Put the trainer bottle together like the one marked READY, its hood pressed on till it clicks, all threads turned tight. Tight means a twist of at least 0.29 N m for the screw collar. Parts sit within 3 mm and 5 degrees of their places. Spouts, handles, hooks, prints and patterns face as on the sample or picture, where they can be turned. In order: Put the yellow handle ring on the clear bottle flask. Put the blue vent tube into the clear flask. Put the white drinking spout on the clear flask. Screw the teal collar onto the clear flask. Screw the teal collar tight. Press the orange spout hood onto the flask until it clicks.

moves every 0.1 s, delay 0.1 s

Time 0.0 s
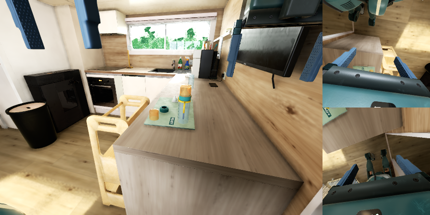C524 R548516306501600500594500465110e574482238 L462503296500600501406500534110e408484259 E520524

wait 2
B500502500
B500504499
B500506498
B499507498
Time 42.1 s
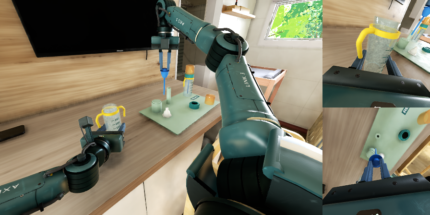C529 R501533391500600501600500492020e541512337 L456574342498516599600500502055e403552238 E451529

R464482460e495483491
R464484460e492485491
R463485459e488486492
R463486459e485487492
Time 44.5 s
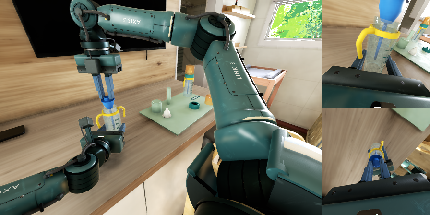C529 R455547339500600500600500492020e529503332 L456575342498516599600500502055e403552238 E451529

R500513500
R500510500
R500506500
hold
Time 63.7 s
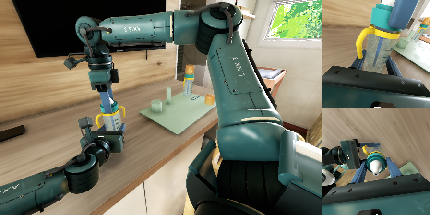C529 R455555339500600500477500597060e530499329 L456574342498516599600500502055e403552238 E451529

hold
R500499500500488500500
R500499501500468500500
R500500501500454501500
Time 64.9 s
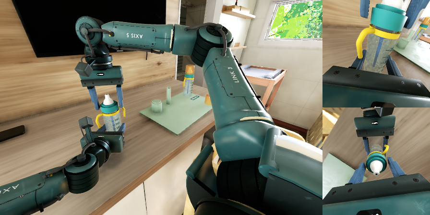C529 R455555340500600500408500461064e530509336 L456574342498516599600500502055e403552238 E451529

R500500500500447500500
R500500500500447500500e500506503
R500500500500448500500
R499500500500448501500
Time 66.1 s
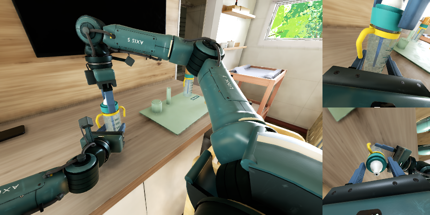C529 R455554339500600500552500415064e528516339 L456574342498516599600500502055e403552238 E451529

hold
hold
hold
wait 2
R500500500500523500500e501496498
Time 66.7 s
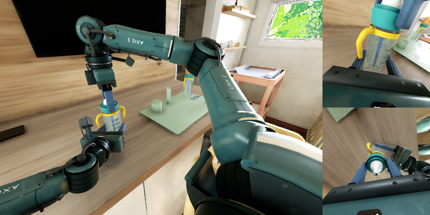C529 R455555339500600500552500415054e528516339 L456574342498516599600500502055e403552238 E451529

R500500500500546500500
R500500500500556500500e502491496
R500500500500556500500
R500500500500557500500
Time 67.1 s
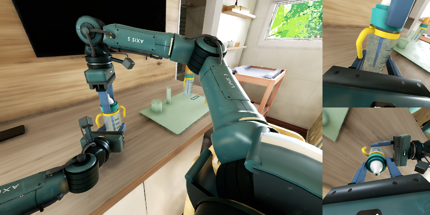C529 R455555339500600500491500400054e529513338 L456574342498516599600500502055e403552238 E451529

R500501500499557500500e501491495
R500501500499557499500
R500501500499557499500
R500501500500556500500
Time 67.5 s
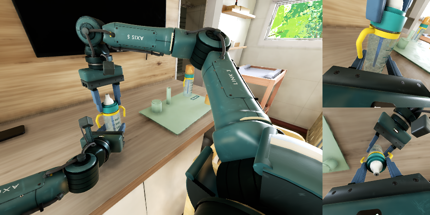C529 R455555339500600500420500440054e530509336 L456574342498516599600500502055e403552238 E451529

R500501500500557500500e501490494
R500501500500557500500
R500501501500557500500
R500501500499557500500
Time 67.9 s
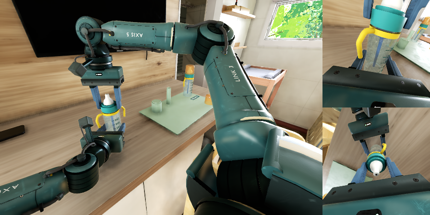C529 R455555339500600500400500508054e530506334 L456574342498516599600500502055e403552238 E451529

R500501500499553500500e499489493
R500501500500534499500
hold
hold
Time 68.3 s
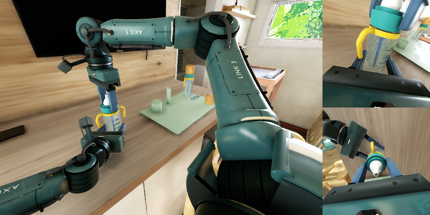C529 R455555339500600501429499571054e530502332 L456574342498515599600500502055e403552238 E451529

R500500500499500500500
hold
R500500500500503500500
R500500500500517500500
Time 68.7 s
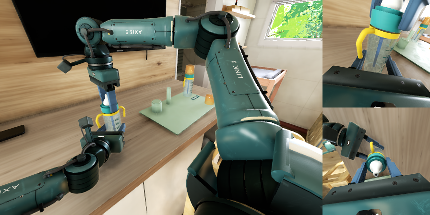C529 R455555339500600500432499573054e530502331 L456574342498516599600500502055e403552238 E451529

R500501500500532500500
R500501500499540500500
R500500500499538499500
R500500500499525499500
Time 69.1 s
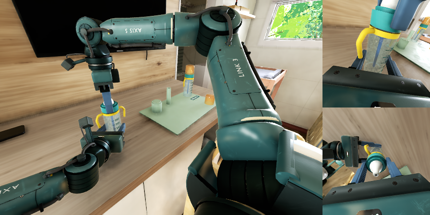C529 R455555339499600500470499595054e530501330 L456574342498516599600500502055e403552238 E451529

hold
hold
hold
R500500500499500500510
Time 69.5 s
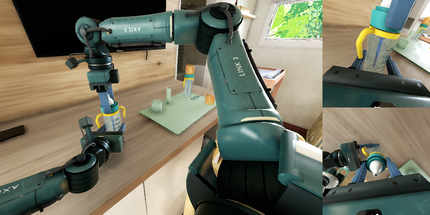C529 R455555339500600501484499599054e530499329 L456574342498516599600500502055e403552238 E451529

hold
hold
hold
R500500500500489500500
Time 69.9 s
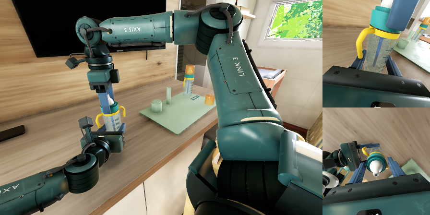C529 R455555339500600500484500599064e530499329 L456574342498516599600500502055e403552238 E451529

R500500500500471500500
R500501501500457500500
R500501501500453500500e501507505
R500500500500453501500
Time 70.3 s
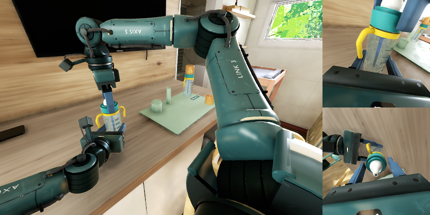C529 R455555339500600500443500582064e530502331 L456574342498516599600500502055e403552238 E451529

R500499500501453500500
R500500501501452500500
R500500500500452500500
R500501500500462500500
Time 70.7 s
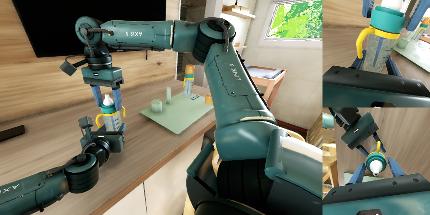C529 R455555339500600500402500517064e530506334 L456574342498516599600500502055e403552238 E451529

R500501500500481500500
R500500500
hold
R500500500500501500485
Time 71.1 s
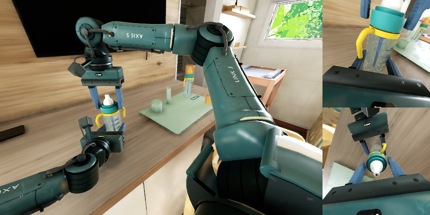C529 R455555339500600500400500500064e530507335 L456574342498516599600500502055e403552238 E451529

hold
hold
R500500501
hold
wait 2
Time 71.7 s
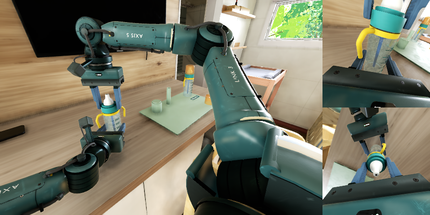C529 R455555339500600500400500501054e530507335 L456574342498516599600500502055e403552238 E451529

hold
R500500501500522500500e501494496
R500501500500543500500
R500501500500552500500
R500501500500550500500
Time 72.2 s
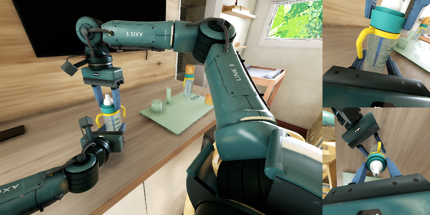C529 R455555339500600500412500547054e530505333 L456574342499516599600500501055e402552238 E451529

R500501501500534500500
hold
R500500501499504500500
hold
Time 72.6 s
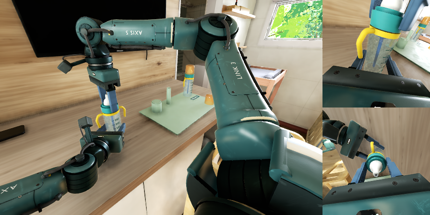C529 R455555339500600500429500570055e530503332 L456574342500516599600500500055e402552237 E451529

R500500500500502500500
hold
hold
R500500500500501500492
hold
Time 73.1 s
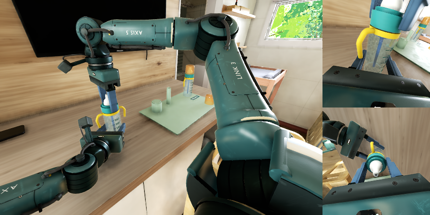C529 R455555339500600500429500571054e530503332 L456574342500515599600500500055e402552237 E451529

R500500500500503500500
R500500500500515500500e499494496
R499500500500525500500
R500500500500520500500
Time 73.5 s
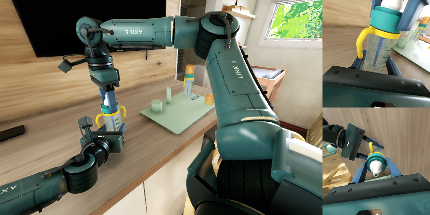C529 R455555339500600500439500579054e530503332 L456574342500515599600500500055e402552237 E451529

hold
hold
hold
R499501501500503500515
hold
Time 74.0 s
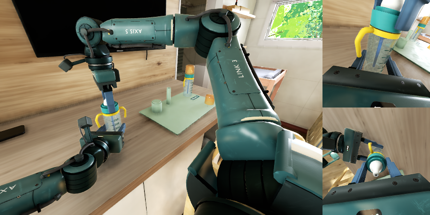C529 R455555339500600500447500585054e530502331 L456574342501516599600500499055e402552237 E451529

hold
R500500500
hold
hold
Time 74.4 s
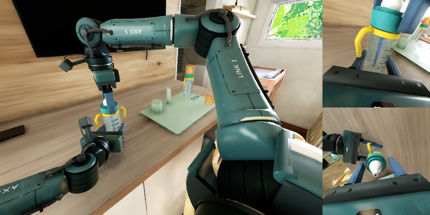C529 R455555339500600500449500586069e530502331 L456574342498516599600500502055e403552238 E451529

R500491500
R500474500
R503459502
R507451504
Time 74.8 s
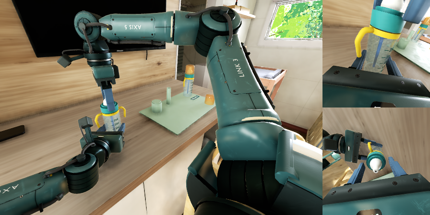C529 R455550339500600500449500586069e530500330 L456574342498516599600500502055e403552238 E451529

R517454511500500500497
R530463518
R541476525
R547487529e532506503
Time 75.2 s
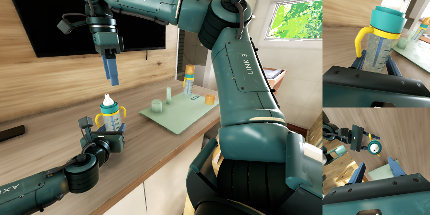C529 R462532344500600500449499586066e533497327 L456574342498516599600500502055e403552238 E451529

R548497530e533510504
R548503530e533514505
R548507530e531521508
R548509530e529526510
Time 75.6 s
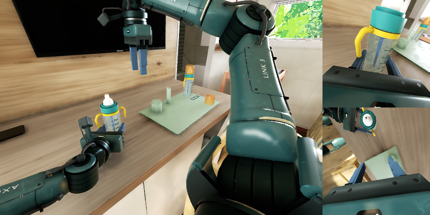C529 R482529356499600500449500586066e547501329 L456574342498516599600500502055e403552238 E451529

R547511529
R547513529
R546514529e525518499
R547516529e523515497
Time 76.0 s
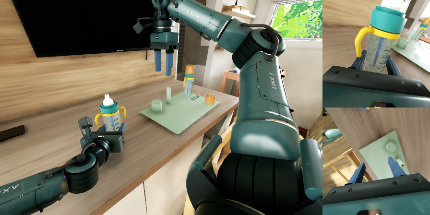C529 R505534370499600500449500586066e562514332 L456574342498516599600500502055e403552238 E451529

R546517529e521515497
R546518528e518516498
R545519528e515515498
R545520528e512517500
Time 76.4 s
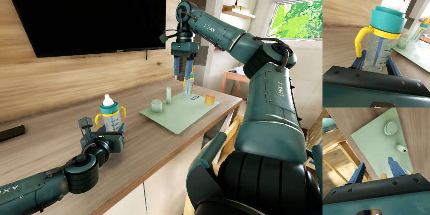C529 R523540381500600500449500586066e568519331 L456575342498516599600500502055e403552238 E451529

R544520528e509518501
R544521528e505520504
R544522528501500500500e502519506
R544524528e500516505
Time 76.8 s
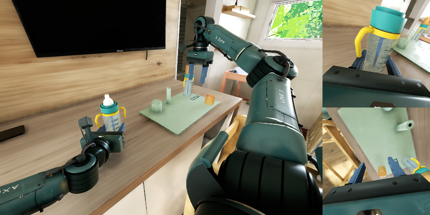C529 R544550394500600500449500586066e573528332 L456575342498516599600500502055e403552238 E451529

R542525527e496512506
R541527527
R535526523
R525522517
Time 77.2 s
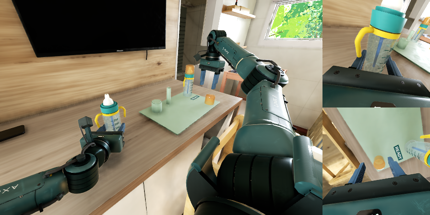C529 R561560403499600499449500586066e571531334 L456574342498516599600500502055e403552238 E451529

R515516511
R506507506
hold
hold
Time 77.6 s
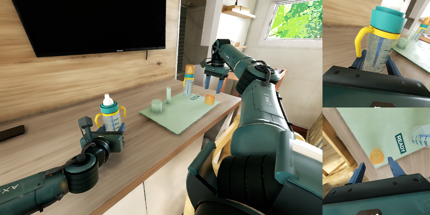C529 R568567408500600500449500586066e568531336 L456574342498516599600500502055e403552238 E451529

hold
R499512500
R499524500
R500530500
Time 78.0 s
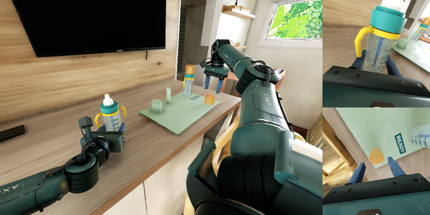C529 R568570408500600500449500586066e570534335 L456574342498516599600500502055e403552238 E451529

R500529500
R500522500
R500514500
R500506501
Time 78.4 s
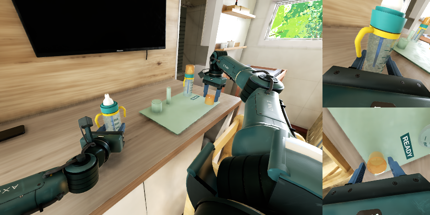C529 R568580408500600500449500586066e573539334 L456574342498516599600500502055e403552238 E451529

hold
R500500500
R500500500500500500473
hold
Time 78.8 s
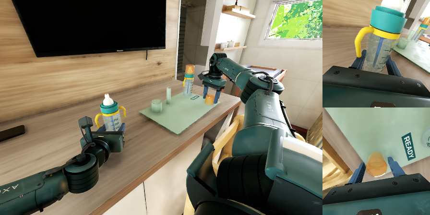C529 R568581408500600500449500586066e573539334 L456574342498516599600500502055e403552238 E451529

hold
hold
R500497500
R500484500
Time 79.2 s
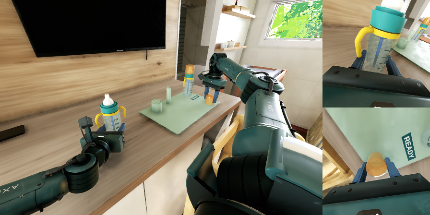C529 R568581408500600500449500586050e573539334 L456574342498516599600500502055e403552238 E451529

R497469499
R487460493
R477460486
R468464480
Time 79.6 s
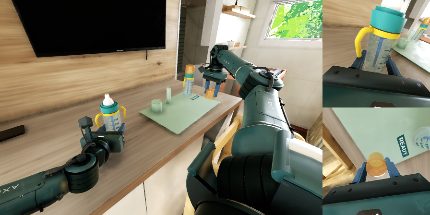C529 R566570407500600500449500586050e571535335 L456574342498516599600500502055e403552238 E451529

R464470477
R460474476e503491496
R458477475499500500500e502484494
R457479473e500482495
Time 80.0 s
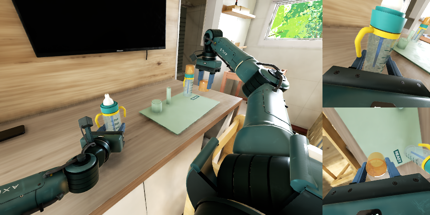C529 R551556398500600501449499586050e573533333 L456574342498516599600500502055e403552238 E451529

R457482473e497483497
R456483473e494484499
R456484473e491486501
R455486473e489486501
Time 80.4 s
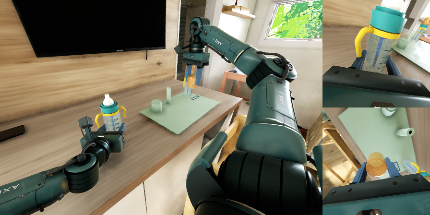C529 R533548387501600501449499586050e572526332 L456574342498516599600500502055e403552238 E451529

R455487473e486486503
R454488473e483487504
R454488472
R454489472
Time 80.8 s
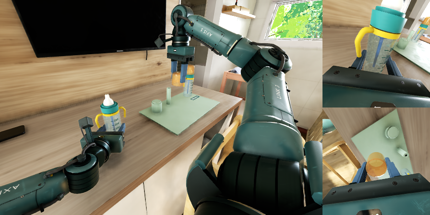C529 R514542375500600501449499586050e567520333 L456575342498516599600500502055e403552238 E451529

R454489472
R454490473
R455491473499500500500
R455492473
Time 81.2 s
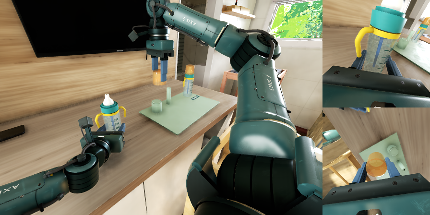C529 R494537363500600501449499586050e557512333 L456574342498516599600500502055e403552238 E451529

R455493472e469479495
R454494472e468479492
R454495473e466479490
R455497473
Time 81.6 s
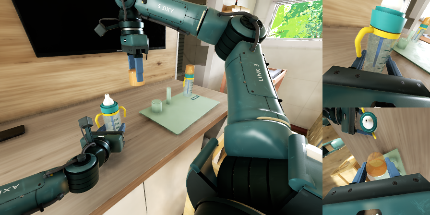C529 R473533350501600500449500586050e539501330 L456574342498516599600500502055e403552238 E451529

R458500475
R468506480
R479510487
R490508494
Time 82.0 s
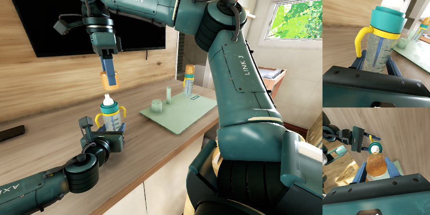C529 R457535340500600500449500586050e528498328 L456574342498516599600500502055e403552238 E451529

hold
hold
hold
hold
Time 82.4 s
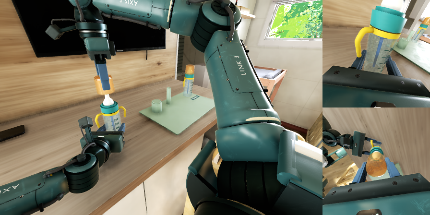C529 R455536339500600500449500586050e528498328 L456574342498516599600500502055e403552238 E451529

R500512501
R499524501
R499526501
R499520500
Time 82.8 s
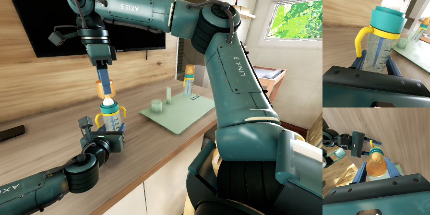C529 R455542339500600500449500586050e528500330 L456574342498516599600500502055e403552238 E451529

R500514500
R500510500
R500506500
hold
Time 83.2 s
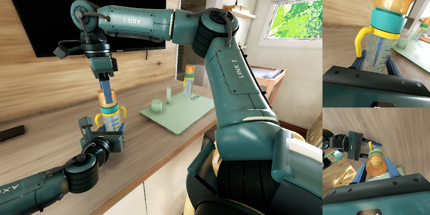C529 R455548339500600500449500586050e529502331 L456574342498516599600500502055e403552238 E451529

hold
R500505501
R500508501
R500511501
R500514501
hold
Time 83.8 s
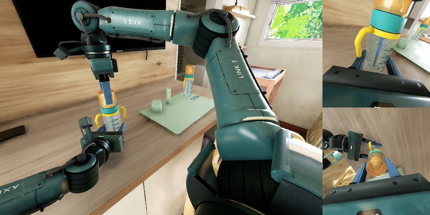C529 R455548340499600501449499586050e529502332 L456575343498516599600500502055e402552238 E451529

hold
R500510501
R500505501
R500501501
R500498501
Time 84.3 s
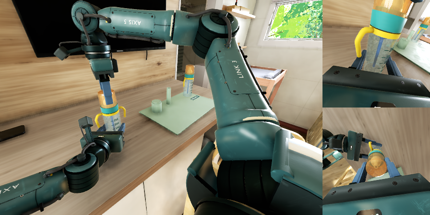C529 R455548339499600501449499586050e529502331 L456574342498516599600500502055e403552238 E451529

hold
hold
R500498500
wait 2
R500499500
R500501500500500499526 L500502499500500501524
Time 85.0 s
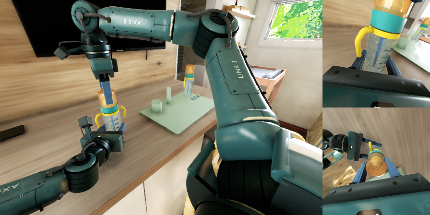C529 R455548339500600500449499586050e529502331 L456574342498516599600499502055e403552238 E451529

hold
hold
hold
hold
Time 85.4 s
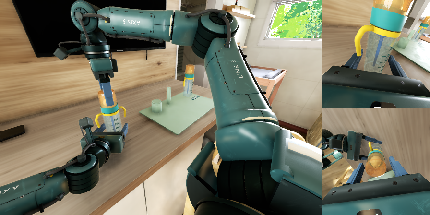C529 R455548339500600500449500586076e529502331 L456575342498516599600500502078e403552238 E451529

hold
R500499500 L499499499
R500488500e500494496 L500498489
R500475499e498490492 L500496476
R500464499e495488490 L501494462
